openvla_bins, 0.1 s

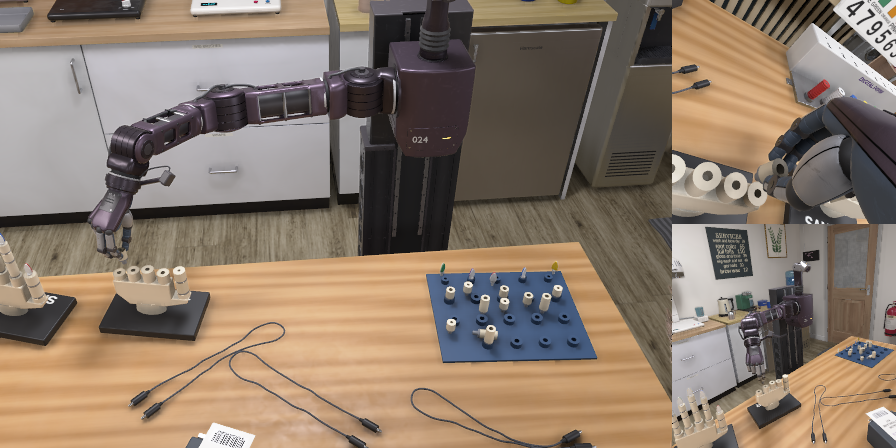R -409 49 1260, 0 79 61, -45 54 -71, 10, tips 12 29 104, 19 51 104, 5 51 105, -9 36 47, -18 35 43. Base. Camera 1877, 0 -77 -63

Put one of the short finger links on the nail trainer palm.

126 130 130 129 129 128 0 128 128 128 128 128 128 128 128 128 128 128 128 128 128 128 128 128 128
